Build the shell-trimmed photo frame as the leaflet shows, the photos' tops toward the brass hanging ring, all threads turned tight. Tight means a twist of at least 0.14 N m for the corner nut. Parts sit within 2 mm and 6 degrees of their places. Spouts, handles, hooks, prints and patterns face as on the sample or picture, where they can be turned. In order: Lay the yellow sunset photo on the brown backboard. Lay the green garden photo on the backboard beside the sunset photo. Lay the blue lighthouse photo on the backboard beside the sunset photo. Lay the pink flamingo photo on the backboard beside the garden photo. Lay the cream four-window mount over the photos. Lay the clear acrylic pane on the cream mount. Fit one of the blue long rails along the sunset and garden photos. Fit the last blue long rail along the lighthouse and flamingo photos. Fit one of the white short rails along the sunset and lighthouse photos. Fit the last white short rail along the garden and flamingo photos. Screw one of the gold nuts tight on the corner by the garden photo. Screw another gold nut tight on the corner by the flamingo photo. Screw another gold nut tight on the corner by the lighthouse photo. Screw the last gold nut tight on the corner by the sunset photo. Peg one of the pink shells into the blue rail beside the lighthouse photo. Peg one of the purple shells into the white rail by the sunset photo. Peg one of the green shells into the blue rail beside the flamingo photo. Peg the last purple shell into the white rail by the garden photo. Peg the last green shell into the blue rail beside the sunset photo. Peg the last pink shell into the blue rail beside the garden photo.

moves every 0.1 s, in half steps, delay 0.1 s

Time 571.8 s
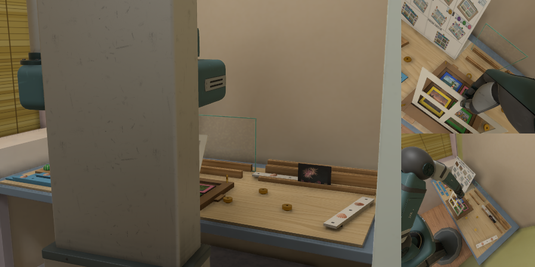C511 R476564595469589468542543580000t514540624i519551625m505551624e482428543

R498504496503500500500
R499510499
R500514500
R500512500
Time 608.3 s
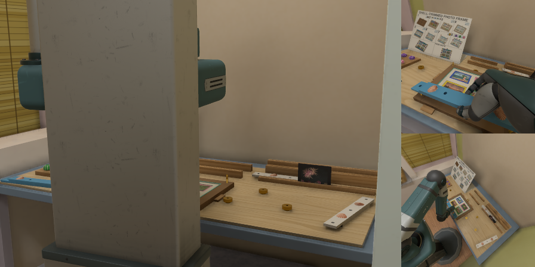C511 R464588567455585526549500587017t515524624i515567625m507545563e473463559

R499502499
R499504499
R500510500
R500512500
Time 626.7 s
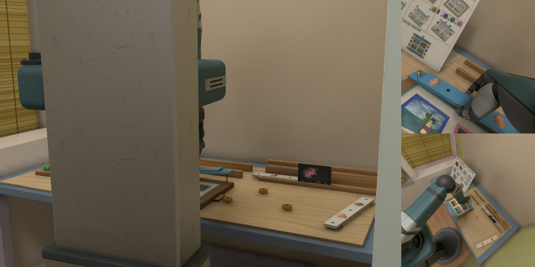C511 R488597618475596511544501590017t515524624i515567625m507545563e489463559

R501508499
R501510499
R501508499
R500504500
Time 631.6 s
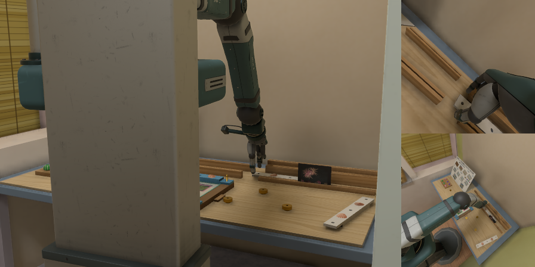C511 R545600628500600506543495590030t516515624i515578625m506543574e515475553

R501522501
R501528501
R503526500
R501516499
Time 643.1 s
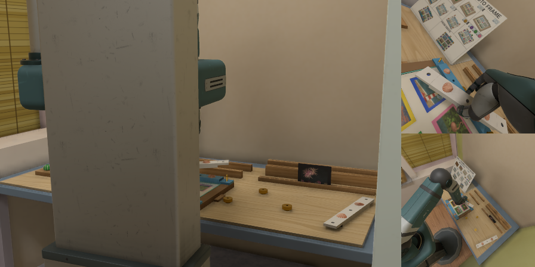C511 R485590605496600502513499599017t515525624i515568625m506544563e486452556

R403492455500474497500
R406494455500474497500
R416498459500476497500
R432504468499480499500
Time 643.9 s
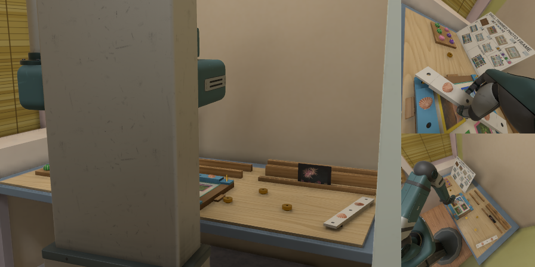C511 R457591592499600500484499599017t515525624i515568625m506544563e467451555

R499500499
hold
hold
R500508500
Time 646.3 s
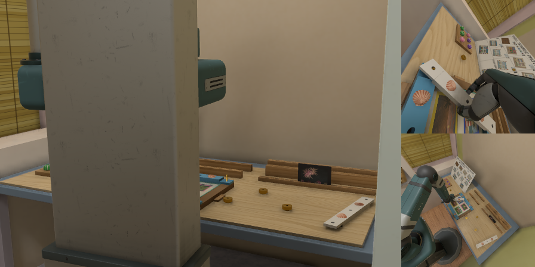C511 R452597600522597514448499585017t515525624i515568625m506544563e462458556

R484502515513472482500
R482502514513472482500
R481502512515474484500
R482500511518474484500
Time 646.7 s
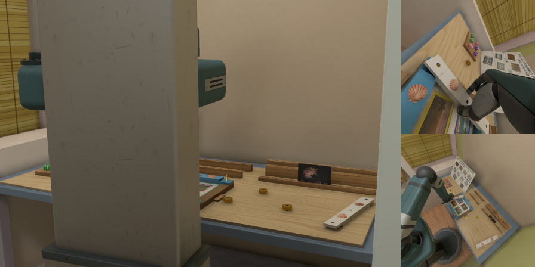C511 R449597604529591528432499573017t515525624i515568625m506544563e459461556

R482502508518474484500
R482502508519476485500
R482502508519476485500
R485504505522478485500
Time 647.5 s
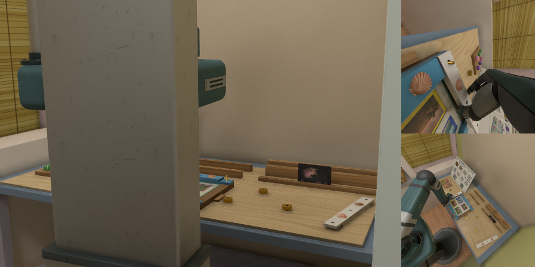C511 R443598607534576556415499552017t515525624i515568625m506545563e455468556

R501500499
hold
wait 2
R499502501
R497504503
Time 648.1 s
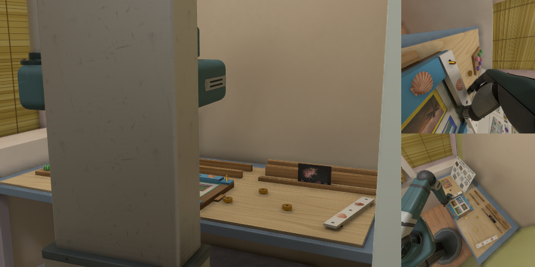C511 R443598607534575556415499552017t515525624i515568625m506545563e455469556

R497504503
hold
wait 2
R504498501
hold
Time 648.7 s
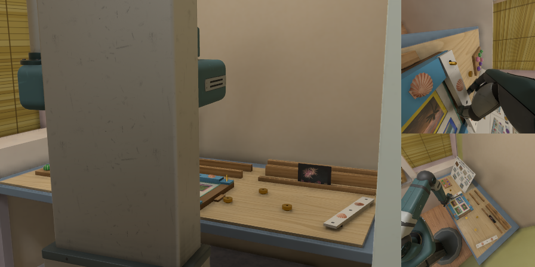C511 R443599608533576556415499552017t515525624i516568625m506545563e454469556

R504500501
R501504501
R501506501
R501506501
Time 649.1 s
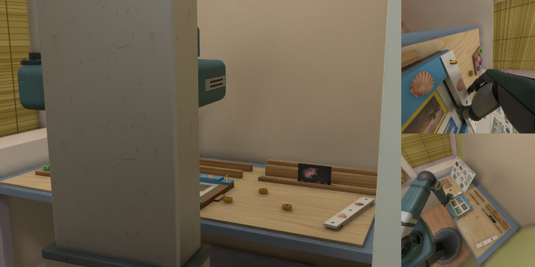C511 R443599608534576556415499552017t515525624i516568625m506545563e455470556

hold
hold
hold
R500504500
R499510499
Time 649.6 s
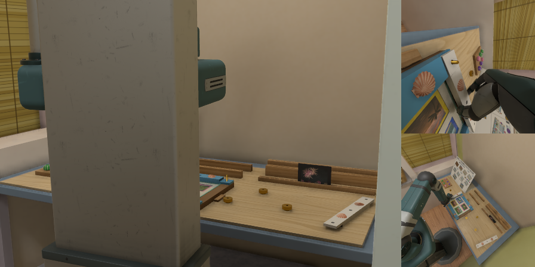C511 R443600608534575556415499552017t515525624i516568625m506545563e455470556

R500512500
R500510500
R501508499
Rt504513497
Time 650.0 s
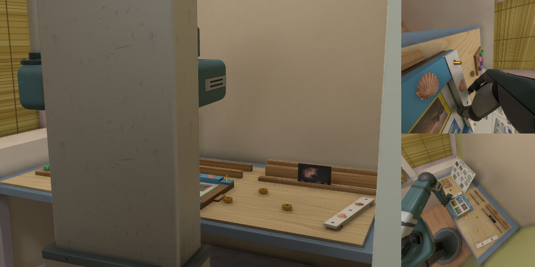C511 R443602608533575557415499552017t514524624i515568625m506545563e454472556

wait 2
R500500500
R500496500
R500496500
hold
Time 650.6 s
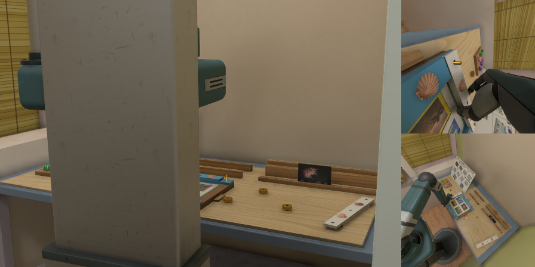C511 R443601608533576556415499552017t515524624i516568625m506545563e454472556

R500504500
R501508501
R501508501
R501504501
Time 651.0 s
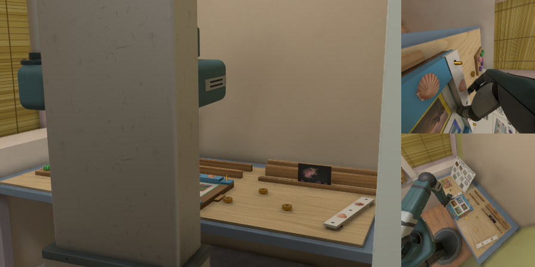C511 R443602608533576556415499552018t515524624i516568625m506545563e454472556

hold
hold
R500504500500500500500t502507499i500494499
Rt501500500i500499500
Rt500498500i500502500
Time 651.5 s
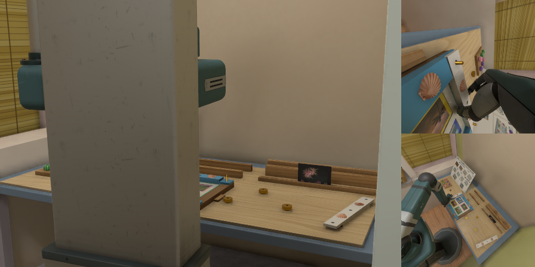C511 R443602608534575556414499552018t514524624i515569626m506545563e454473556

Rt501496500i501504500
Rt501492500i500508500m500499503
Rt502491500i500507500m500499506
Rt503492500
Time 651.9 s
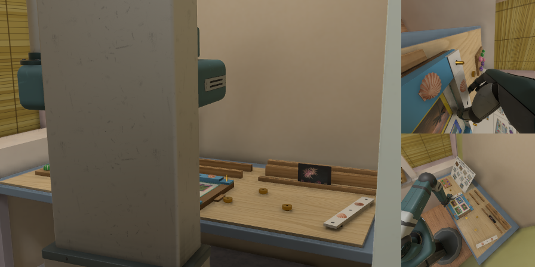C511 R443603608534575556414499552027t513518624i515576626m506544566e454473556

Rt504494501m500500506
Rm500500506
hold
R500502500t504498500
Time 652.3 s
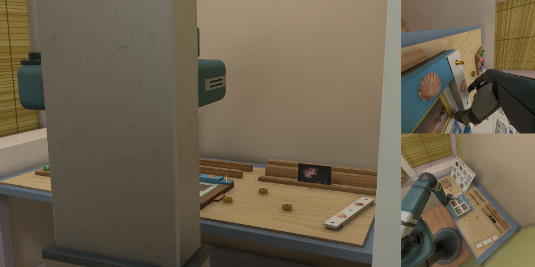C511 R443602608534575556414499552032t513514624i515577626m506544572e454473556

Rt505498500
Rt505499500
Rm500499501
R500492500t505500500
R499474499
R499456499t503502500
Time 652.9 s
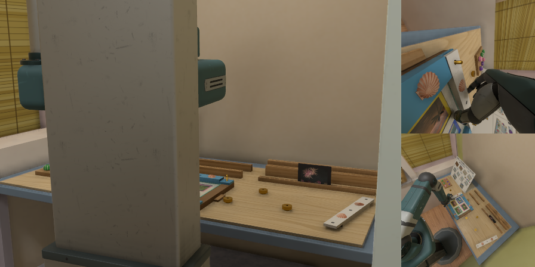C511 R443601608534575556415500552032t517513624i515577626m506543574e455472556

R499446499t498502500
R497442492497502503500t497502500
R487440475492504509500
R473448449485508516500
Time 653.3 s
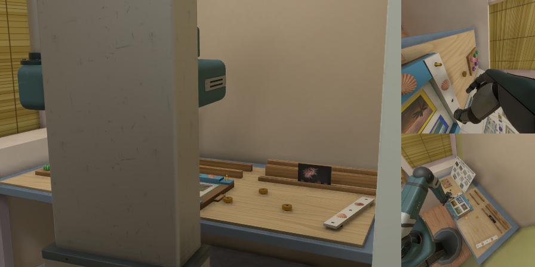C511 R442589605532578554415498553030t516515624i515577626m506543574e454458554

R458464419477512525500t499501500
R447476398472516531500
R440482390468518533500
R438482387466518531500
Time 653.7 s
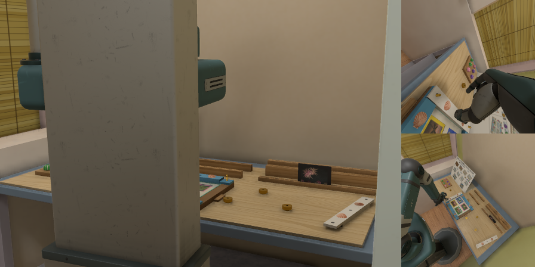C511 R431583586520591536422492562029t515516624i515577626m506543574e447448547

R436482386465518527500
R438482387464518524500
R439484391466518523500
R447488406471514517500
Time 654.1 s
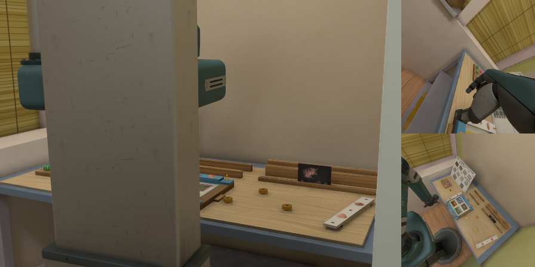C511 R418580562505599511432496573029t515516624i515577626m506543574e438440538

R458492430479510511500
R474496457486506506500
R488498481
hold
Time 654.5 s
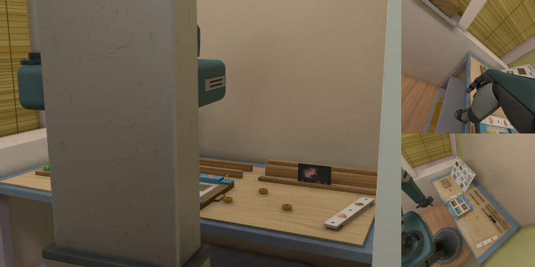C511 R413579552500600500436500577029t515516624i515577626m506543574e433438533

R499500499
hold
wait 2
B500500497
B500500491
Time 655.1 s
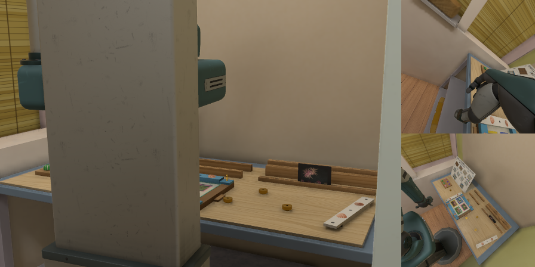C511 R412579552500600500436500577029t515516624i515577626m506543574e433438533

B499500484
B499500477
B498500470
R501500501 B498500464
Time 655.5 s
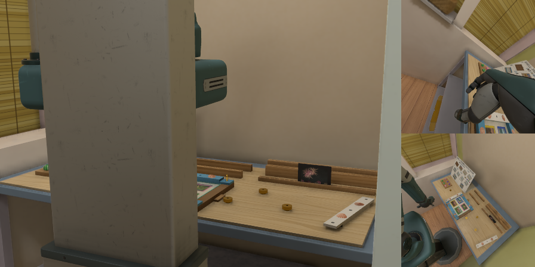C511 R417579554500600500440500580029t515516624i515577626m506543574e436438534

B498500458
B498500453
B497500447
R501500499 B497500442
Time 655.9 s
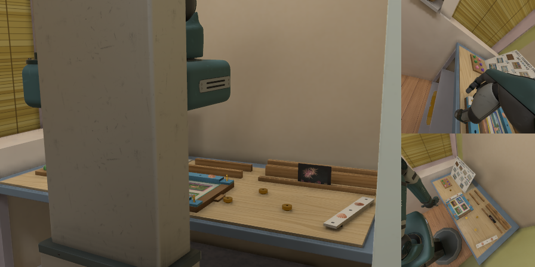C511 R430579561500600500452500588029t515516624i515577626m506543574e447438538

B497500437
B497500432
R501500501 B496500427
B496500424
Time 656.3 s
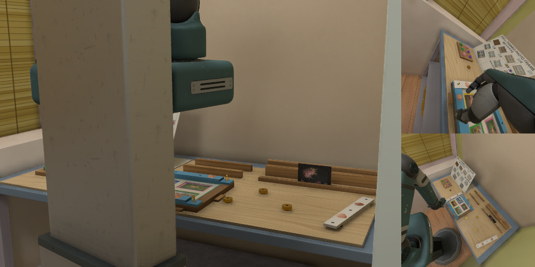C511 R450579566500600500470500595029t515516624i515577626m506543574e462438541

B496500421
B496500417
B495500415
B495500412
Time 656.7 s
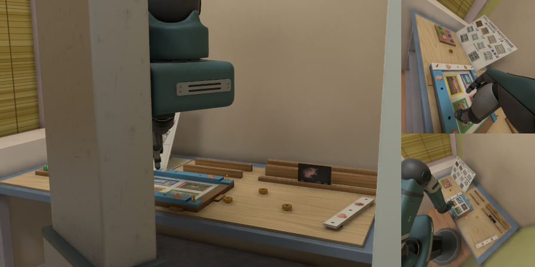C511 R474579568500600500493500600029t515516624i515577626m506543574e480438541

R501498499 B495500411
B496500410
B496500409
B495500410
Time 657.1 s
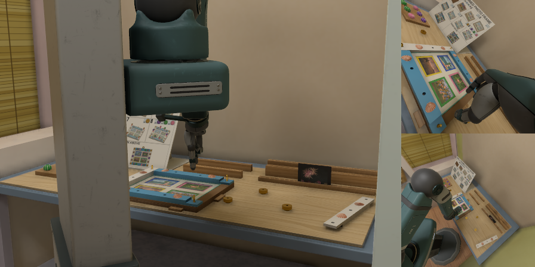C511 R497578564500600500515500599029t515516624i515577626m506543574e494438537

B495500411
B495500411
B496500412
B496500415
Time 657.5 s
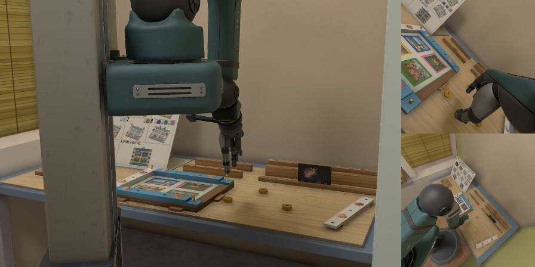C511 R521578553500600500540500592029t515516624i515577626m506543574e512438528

B496500418
B495500421
B495500423
B496500428
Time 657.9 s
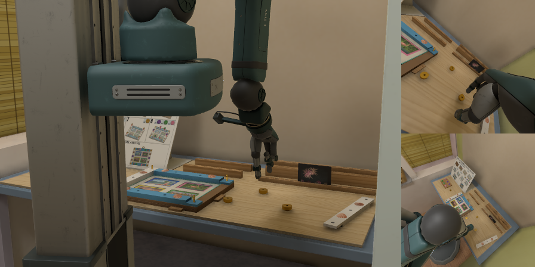C511 R542578537500600500562500578029t515516624i515577626m506543574e528438513

B497500432
R500500500 B497500438
B497500443
B497500448
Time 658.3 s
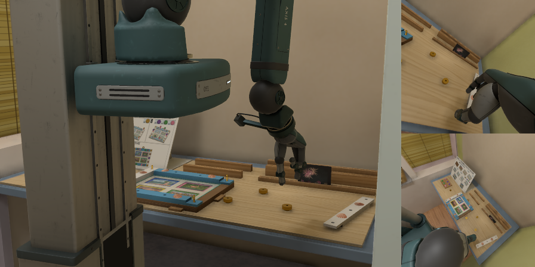C511 R553578524500600500574500567029t515516624i515577626m506543574e535438504

B497500453
B497500459
B498500466
B499500472
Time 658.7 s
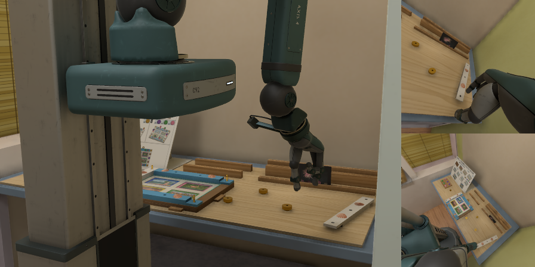C511 R560578512500600500582500557029t515516624i515577626m506543574e539438494

R500500500 B499500479
B499500486
R499500501 B499500493
B498500498
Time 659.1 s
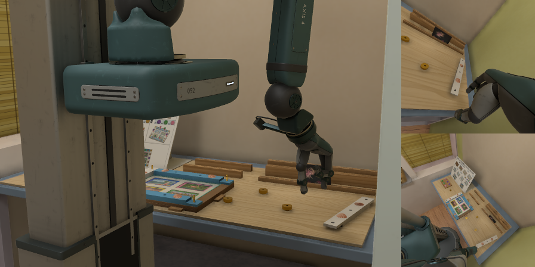C511 R563579507500600500585500552029t515516624i515577626m506543574e541438490

B492500500
B483500500
B472500500
B463500499
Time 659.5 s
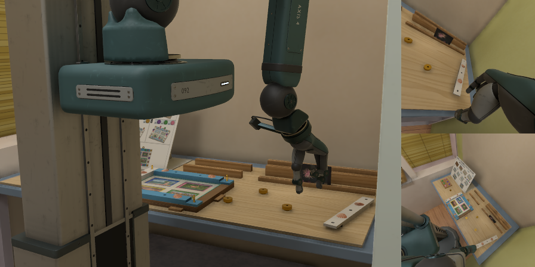C511 R559579509500600500585500552029t515516624i515577626m506543574e538438491

B455500499
B449500499
B442500499
B436500499
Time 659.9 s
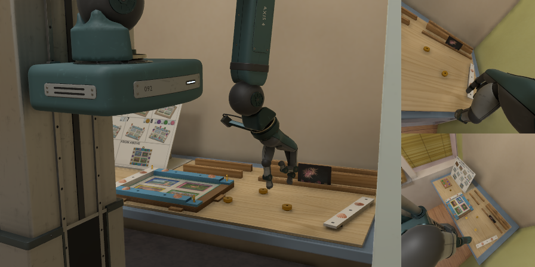C511 R540579521500600500585500552029t515516624i515577626m506543574e518438503

B432500500
B429500500
B427500500
B426500501
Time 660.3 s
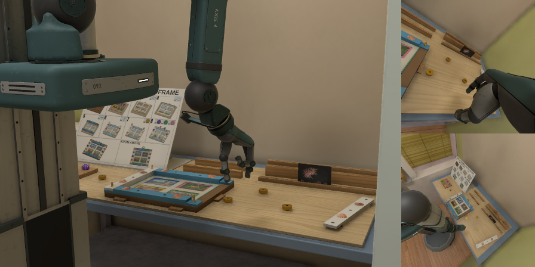C511 R515579535500600500585500552029t515516624i515577626m506543574e493438518

B427500501
B430500501
B433500500
B438500501
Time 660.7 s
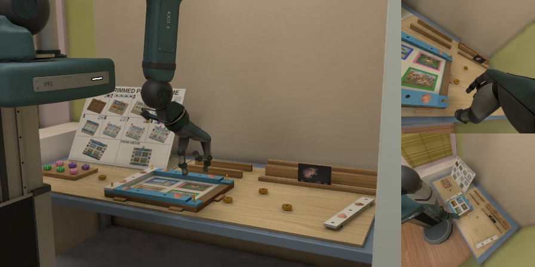C511 R489579550500600500585500553029t515516624i515577626m506543574e467438533

B444500501
R500500500 B450500501
B458500500
B466500500
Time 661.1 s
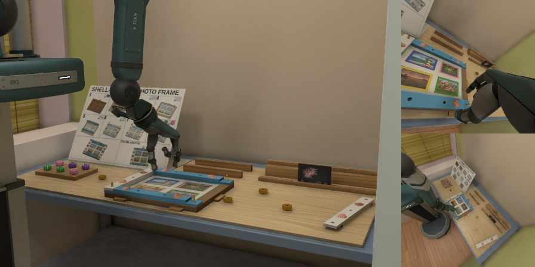C511 R470578561500600500585500553029t515516624i515577626m506543574e449438543

B476500500
B485500500
B494500501
B499500506
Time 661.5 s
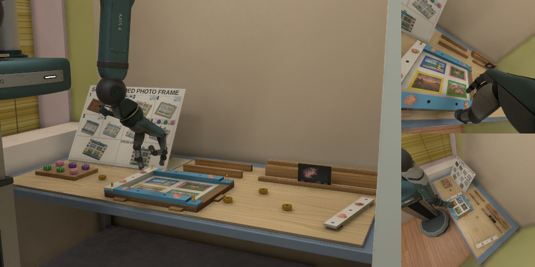C511 R464578565500600500585500553029t515516624i515577626m506543574e443438547

B501500514
B502500524
B503500533
R499500501 B503500541
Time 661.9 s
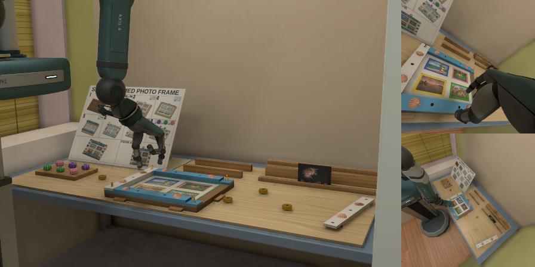C511 R462578570500600500582500557029t515516624i515577626m506543574e441438551

B503500549
B504500556
B505500562
B506500568
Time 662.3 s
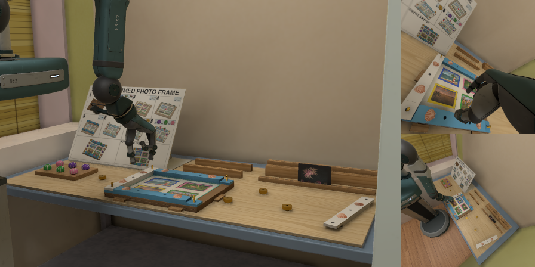C511 R454579583500600500572500569029t515516624i515577626m506543574e436438561

R500500500 B506500574
B506501579
B506501582
B506501585
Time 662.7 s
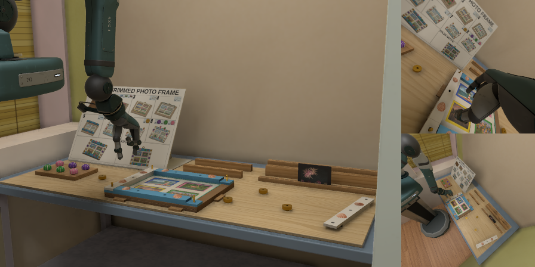C511 R439579600500600500555500584029t515516624i515577626m506543574e427438575

B506501586
B507501588
B507501587
B507501585
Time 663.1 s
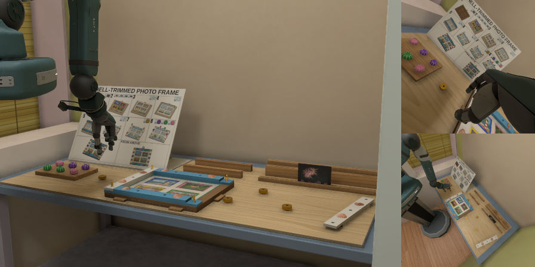C511 R418579614500600500533500595029t515516624i515577626m506543574e413438587

B506501583
B506501580
B506501576
B505501571
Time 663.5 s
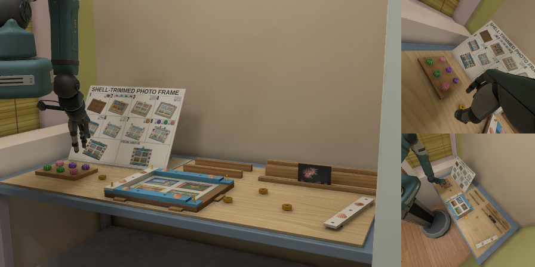C511 R396579622500600500510500600029t515516624i515577626m506543574e397438594

B505501564
B504500558
B504500552
B503500544
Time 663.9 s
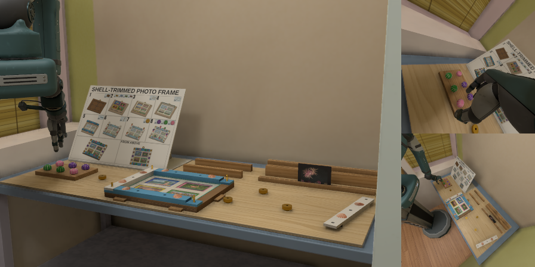C511 R379579625500600500493500600029t515516624i515577626m506543574e385438598

B503500536
B502500527
R501500499 B501500518
B500500509
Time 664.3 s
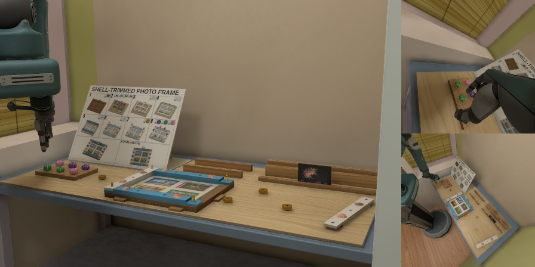C511 R371579625500600500485500599029t515516624i515577626m506543574e379438598

R503500500
hold
hold
hold
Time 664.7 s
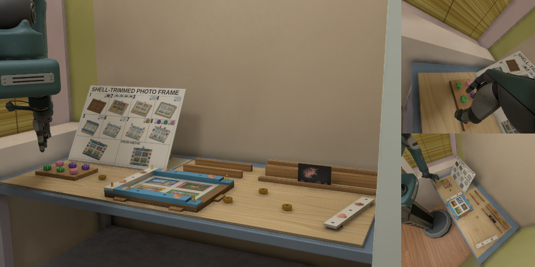C511 R370579625500600500484500599029t515516624i515577626m506543574e378438599

R501476499
R510456495500504500500
R549456482502518504500
R590472466502532507500
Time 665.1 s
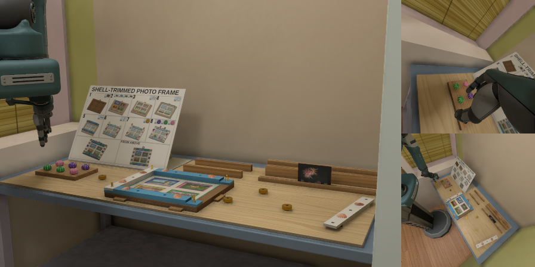C511 R372573625500600500486500599029t515516624i515577626m506543574e379433596

R617486457502542507500
R624494455502548507500
R624496453505550507500
R622496454505550507500
